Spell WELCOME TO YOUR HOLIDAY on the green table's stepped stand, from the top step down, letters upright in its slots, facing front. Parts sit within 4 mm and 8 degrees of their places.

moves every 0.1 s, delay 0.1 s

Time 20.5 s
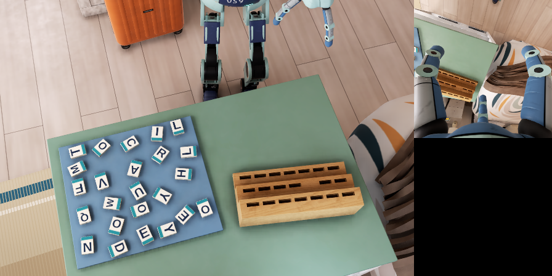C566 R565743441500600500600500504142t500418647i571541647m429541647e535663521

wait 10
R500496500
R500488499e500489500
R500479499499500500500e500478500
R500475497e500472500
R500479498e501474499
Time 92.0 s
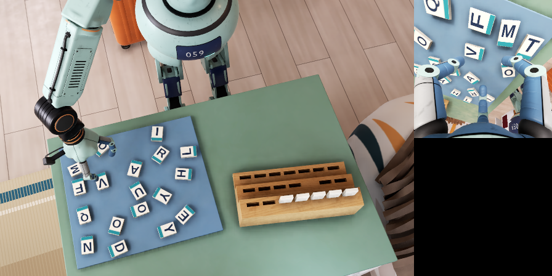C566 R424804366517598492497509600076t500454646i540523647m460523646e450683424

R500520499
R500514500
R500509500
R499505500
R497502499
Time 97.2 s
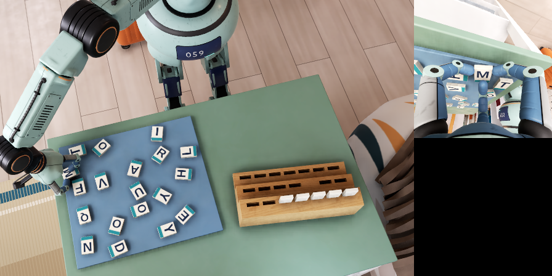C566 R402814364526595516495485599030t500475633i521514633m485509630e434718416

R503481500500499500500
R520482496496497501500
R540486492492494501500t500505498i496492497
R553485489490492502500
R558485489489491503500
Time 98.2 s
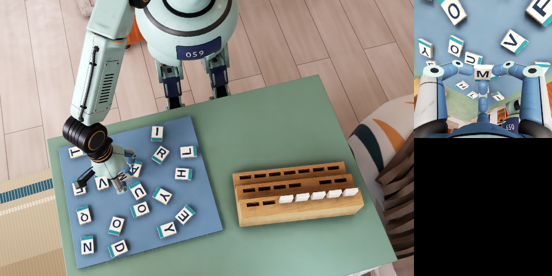C566 R450798354516598490468515594030t500475633i521514633m485509630e464679421

R560487488488489505500
R560487488488489504500
R559488488488489504500
R560488488487488505500
R560488489486488505500
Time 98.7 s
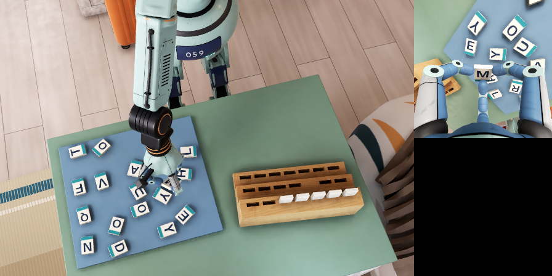C566 R482791347510595470447531579030t500475633i521514633m485509630e483669427

R561488489486489505500
R559489489486490505500
R560489488485489505500
R561489488484489504500
R561489488483490504500
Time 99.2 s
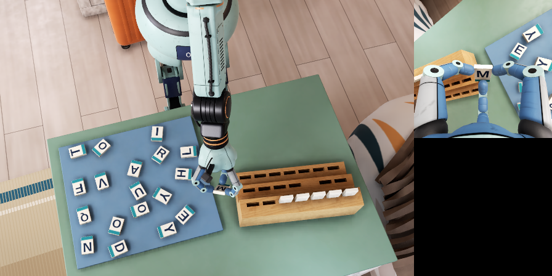C566 R515785341510584447429544555030t500475633i521514633m485509630e498666431

R561489488482491503500
R554490490483493503500
R543494491485494502500
R523506491491497501500
R508514491
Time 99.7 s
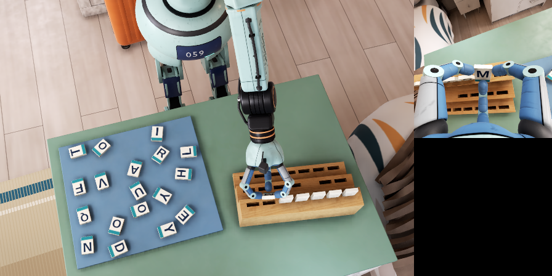C566 R540782336514568428421552533030t500475633i521514633m485509630e511670429

R501511494
hold
R500501501
hold
R500501500500499500500
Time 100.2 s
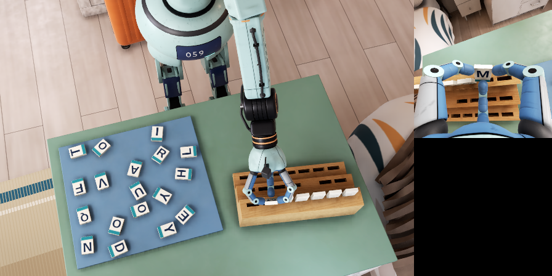C566 R540785334514567427421552533030t500475633i521514633m485509630e512673427

R499507500500498501500
R499513500500497501500
R499511499499498500500
R497507498496499500500
R497505501487500500500
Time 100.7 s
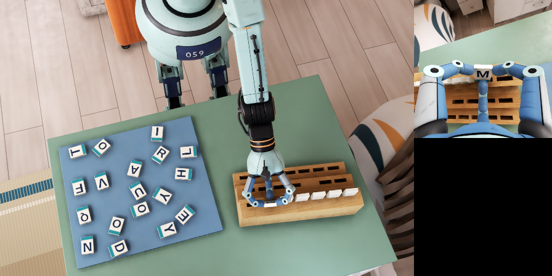C566 R540790334516565426420552529030t500475633i521514633m485509630e512676424

R498504505479500500500
R499505508476499501500
R500506508476499503500
R500504505484500503500
hold
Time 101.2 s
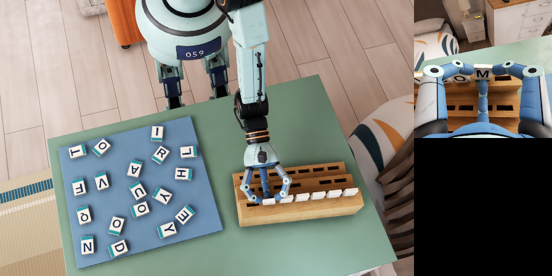C566 R539791337516535408418557507029t500474633i522513633m486508629e517686418

hold
hold
R501501503503498504500
R502502506507497509500
R502502504508499510500
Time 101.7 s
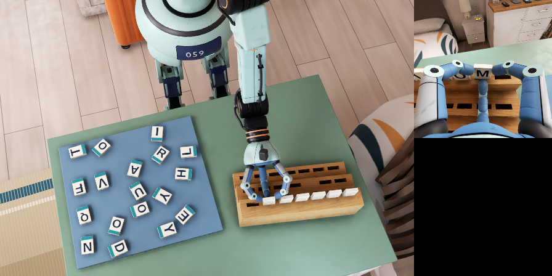C566 R539791338515539409414551507030t500474633i522513633m485509629e517684419

R502502501508501509500t500504498i496495497
R502502500507501507500t500501499i499498499
R501501501506500504500t500499500i501501500m499500500
Rt500497500i503502500m497502500
Rt500494500i505503500m495503500
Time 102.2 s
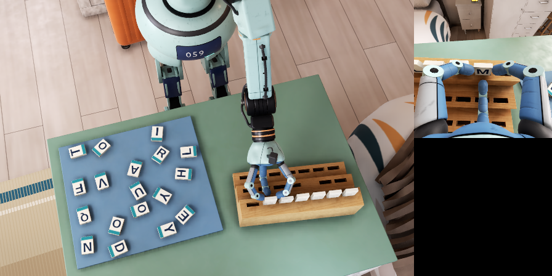C566 R540792339510550414410541513032t500473633i523514633m484509629e518681422

Rt500495500i504502500m492505502
R500500499t500497500m492505502
Rt500499500m494504503
Ri500499500m496502502
Ri499499499
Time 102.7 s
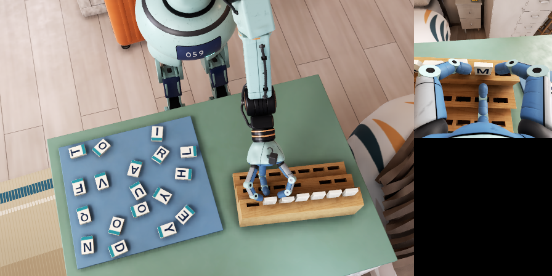C566 R540792338510550414410541513044t500470633i527515633m475515632e518681422

hold
R500498502t500501500
R499494506
R499487509
R499478512
R494479509505502497500t500498500i501501500m498501500
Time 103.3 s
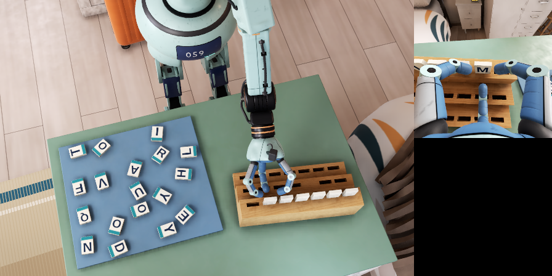C566 R539788341510550414410541513043t500470633i526515632m475515633e517675427

R485488501514505491500
R474498495522508487500
R466503492526511486500
R462506491528513486500
R459509491529514488500
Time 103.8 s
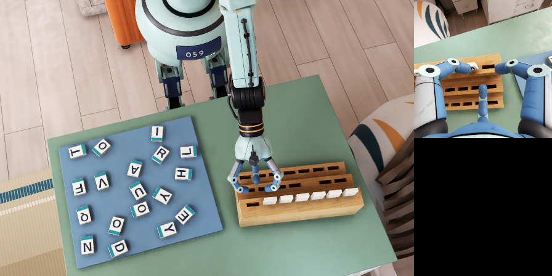C566 R527785341512574434422548540047t500468633i527516633m473516633e504668430

R456513491529514488500
R455516491529514488500
R456518490530514488500
R455519490531514491500
R457521491531513494500
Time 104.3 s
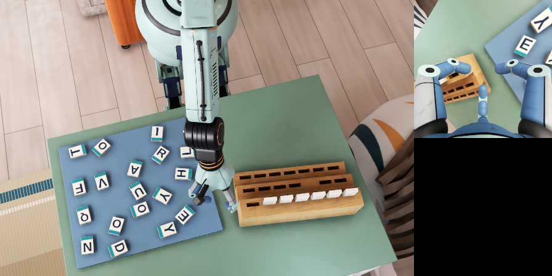C566 R504794336518596478448528581047t500468633i527516633m473516633e489681415

R459522491530512496500
R465520492526511499500
R474516494521508501500
R486510497513505502500
hold
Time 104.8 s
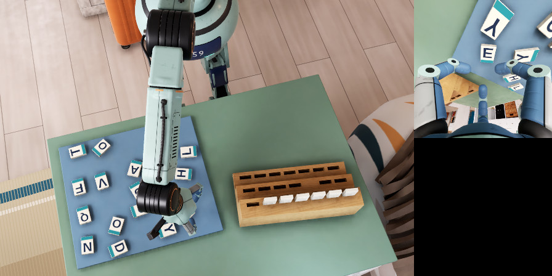C566 R485804333521595521466487593047t500468633i527516633m473516633e480713400

R501500500
R501499500
hold
R500506500500500500500
R500516500500501500500
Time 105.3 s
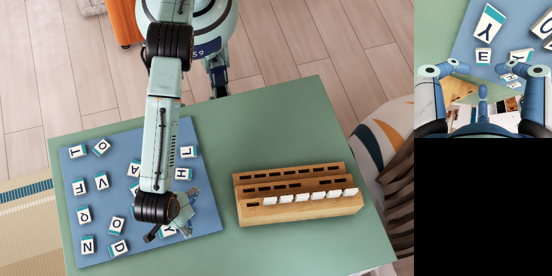C566 R485805333520595523467485593047t500468633i527516633m473516633e480714400

R500523499500502500500
R499522499500502500500
R499517500
R500511500
R501506500
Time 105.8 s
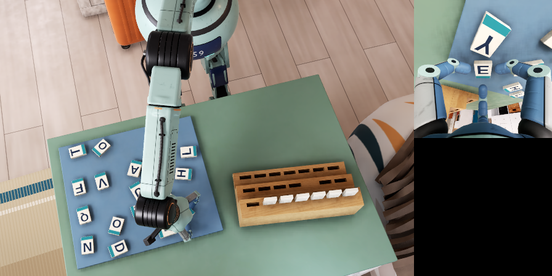C566 R484815333521595523470484594047t500468633i527516633m473516633e479721398

hold
R500501500
Rt500505500i495497500m505497500
Rt500511500i490494500m510494500
hold
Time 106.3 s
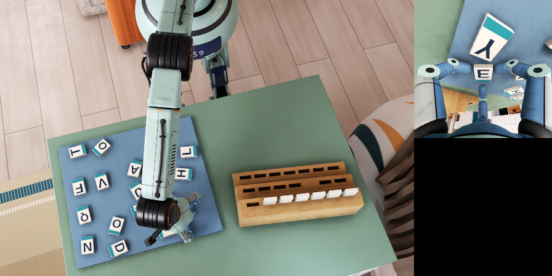C566 R485816333521595522469485594043t500471633i525515633m474515633e479721398

Rt500505500i496497500m505497500
R500501500t500500498i498497498m500500499
Rt500502497i496495496m502499498
Rt500504497i494494495m504498497
hold
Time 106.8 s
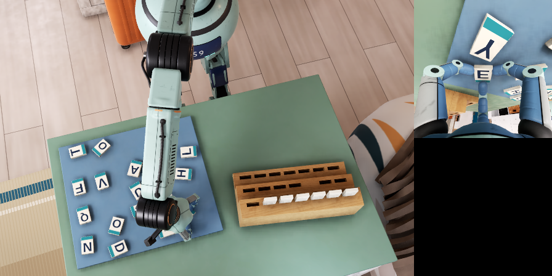C566 R485816333521595522469485594032t500474633i521514633m482510632e479721398

Ri495494497
Rt500505498
hold
hold
R500497500
R500492500i496492497
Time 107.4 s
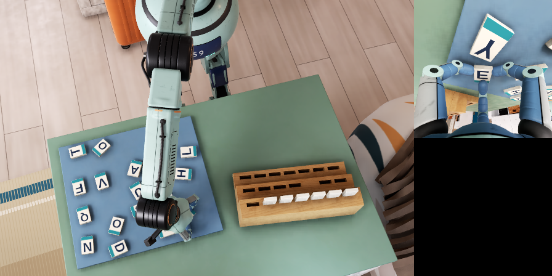C566 R485816333521595522469485594029t500474633i520514633m485509630e479721398

R500486500
R502481501499500500500
R510476501492497500500
R520474502484493501500
R531469503478489503500
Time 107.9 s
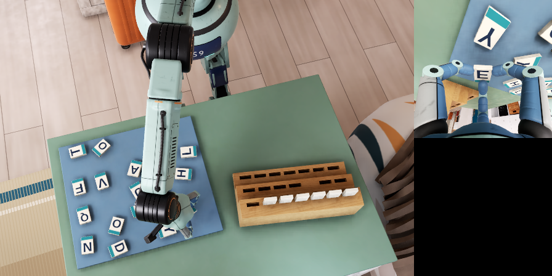C566 R488807333520597515466493594029t500474633i520514633m485509630e482703403

R538466504474487504500
R541466504472486505500
R541470505471486506500
R541473504471486507500
R540477504473486508500
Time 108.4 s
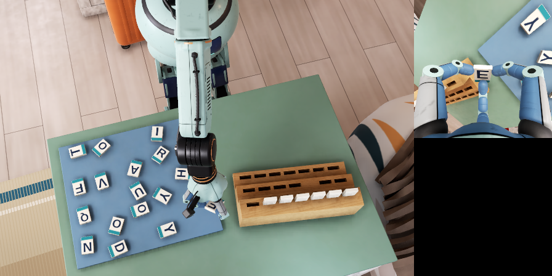C566 R508789334514594469443533575029t500474633i521514633m485509630e495673422

R540481503472486509500
R538486502472487509500
R531492502476489507500
R523499501481492505500
R513509496489495503500
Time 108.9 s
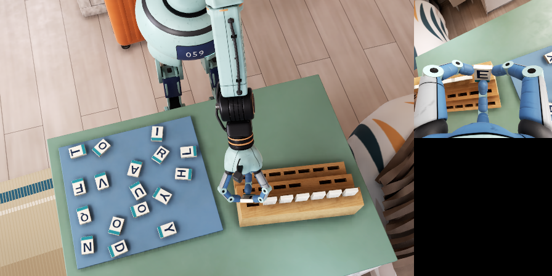C566 R528781335514571431423551538029t500474633i521513633m485509630e505668430

R505516493
R501511494
R500504498
hold
hold
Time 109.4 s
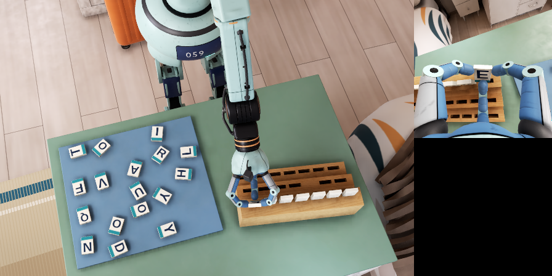C566 R530785333515567427421552532029t500474633i521513633m485509630e506672426

R499506501499498500500
R498511501499497501500i496492497
R497510500498498501500
R497506498496500500500
R497505501488500500500
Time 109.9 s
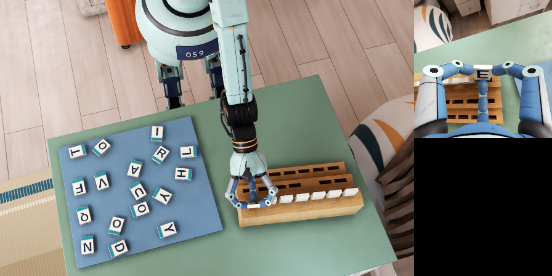C566 R529789333516565426420552528030t500474633i521513634m485509630e506675424

R498504504480499500500
R499504507475499501500
R500505508476499503500
R500503505484500503500
R500501502
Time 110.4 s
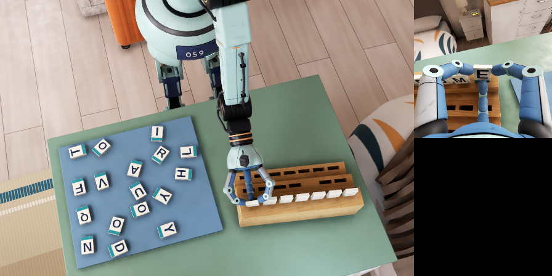C566 R528790335516536408418557507029t500474633i521513634m486508629e510685416

R500500500
hold
R500500499
R500497499
R500493499501500500500
